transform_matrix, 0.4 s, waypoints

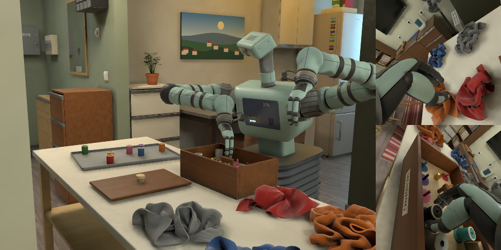R 435 71 87, 1 0 -100, 71 71 1, 37, tips 12 15 105, 18 64 106, 3 64 105. L 520 387 261, 0 0 -100, -96 -28 0, 21, tips 12 -23 104, 18 -56 105, 3 -56 105. Base. Camera 1515 948 442, -69 -70 -17, -71 70 0
right matrix: -0.708 0.706 0.009 0.435 0.706 0.708 0.002 0.071 -0.005 0.008 -1.000 0.087; gripper: 0.037; thumb: 0.012 0.015 0.105; index: 0.018 0.064 0.106; middle: 0.003 0.064 0.105
left matrix: 0.277 -0.961 0.003 0.520 -0.961 -0.277 -0.004 0.387 0.005 -0.001 -1.000 0.261; gripper: 0.021; thumb: 0.012 -0.023 0.104; index: 0.018 -0.056 0.105; middle: 0.003 -0.056 0.105
base: 0.000 0.000 0.000

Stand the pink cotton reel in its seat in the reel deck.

right matrix: -0.702 0.713 0.008 0.437 0.713 0.702 0.001 0.061 -0.005 0.007 -1.000 0.121; thumb: 0.012 0.014 0.105
left matrix: 0.277 -0.961 0.003 0.520 -0.961 -0.277 -0.003 0.387 0.004 -0.002 -1.000 0.261; thumb: 0.013 -0.023 0.104
